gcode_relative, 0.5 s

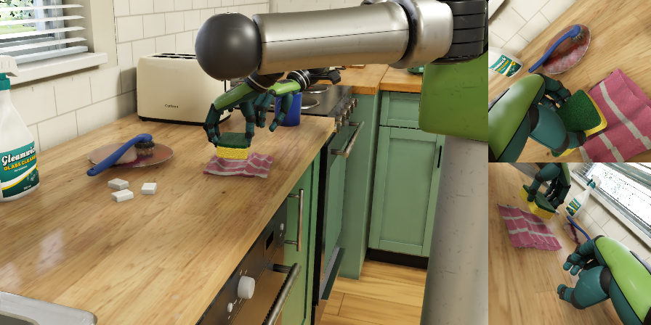R 517 -19 54, 14 39 -91, 32 85 41, 24, tips 15 28 124, 21 67 125, 4 66 125, -12 67 122, -27 69 109. L 475 202 72, -1 0 -100, -94 -35 1, 47, tips 16 -13 125, 21 -75 126, 4 -74 126, -13 -70 122, -27 -70 109. Camera -150 1097 391, 52 -79 -32, -83 -55 1

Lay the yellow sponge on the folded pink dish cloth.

T1 G91 G1 X0.0 Y0.0 Z0.0 A0.0 B0.0 C0.0 S24.2
T2 G91 G1 X10.6 Y-36.2 Z-12.3 A0.0 B0.0 C0.0 S31.7
